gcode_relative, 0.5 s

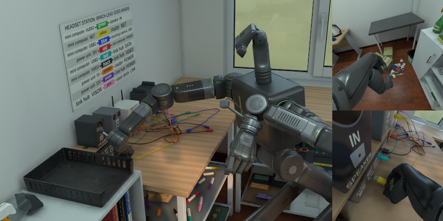R 603 -335 10, 27 -26 -93, -74 -67 -3, 0, tips 18 38 106, 19 52 108, 6 45 63, -10 43 56, -22 42 51. L 401 335 267, 35 -22 -91, -53 -85 0, 7, tips 17 -31 107, 18 -62 108, 6 -43 74, -10 -40 66, -22 -39 60. Base. Camera 906 1257 907, -31 -87 -38, -93 35 -6

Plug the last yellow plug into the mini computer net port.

T1 G91 G1 X2.3 Y-1.8 Z-0.5 A-0.1 B-0.3 C-0.1 S0.0
